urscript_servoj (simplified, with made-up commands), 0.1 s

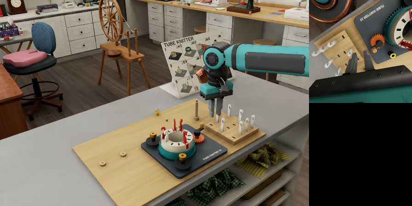R joints -11 -12 108 0 84 30, 523 93 129, 0 1 -100, 33 95 1, 19. Camera -82 839 674, 71 -54 -46, -63 -78 -5
servoj([-0.1958, -0.2101, 1.8937, 0.0083, 1.4576, 0.5275])
rq_move(211)

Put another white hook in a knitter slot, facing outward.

servoj([-0.1159, -0.2283, 1.9378, -0.0016, 1.4358, 0.2029])
